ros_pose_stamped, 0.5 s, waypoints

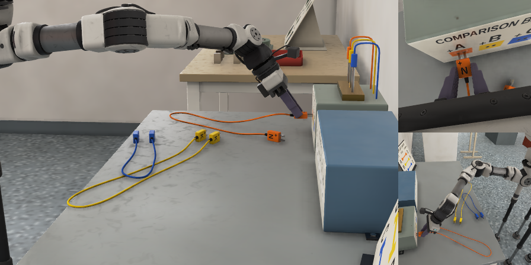R 954 218 60, 59 1 -81, 3 -100 0, 24. Camera 974 -1332 452, -17 95 -28, 99 17 -2
pose: {position: {x: 0.9540, y: 0.2175, z: 0.0595}, orientation: {x: -0.951, y: -0.013, z: -0.310, w: 0.002}}
gripper: {position: 0.0239}

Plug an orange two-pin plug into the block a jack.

pose: {position: {x: 0.9661, y: 0.2178, z: 0.0590}, orientation: {x: -0.951, y: -0.010, z: -0.308, w: -0.003}}
gripper: {position: 0.0002}
